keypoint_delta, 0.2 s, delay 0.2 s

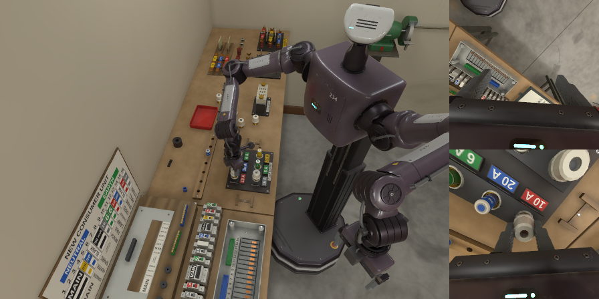R -14 1168 827, 0 100 0, 45 0 -89, 33. L 284 779 259, 0 100 0, 43 0 -90, 110. Base. Camera 1249, -4 77 63, 100 5 0

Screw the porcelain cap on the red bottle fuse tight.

R500501501503499517495499482 L500500501499500499500500499 B500500500
